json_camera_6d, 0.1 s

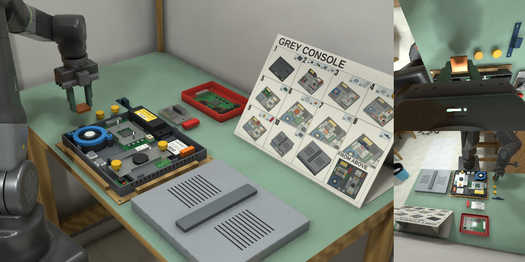R -329 -75 1422, 0 86 52, 78 -33 54, 39. Base. Camera 734, 0 -86 -52
{"arm": {"position": [-0.329, -0.075, 1.422], "rotation": [-0.630, -0.402, 0.664, 0.776, -0.326, 0.540], "gripper": 0.039}, "base": [0.000, 0.000, 0.000]}

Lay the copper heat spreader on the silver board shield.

{"arm": {"position": [-0.314, -0.093, 1.402], "rotation": [-0.630, -0.401, 0.665, 0.777, -0.324, 0.540], "gripper": 0.029}, "base": [0.000, 0.000, 0.000]}
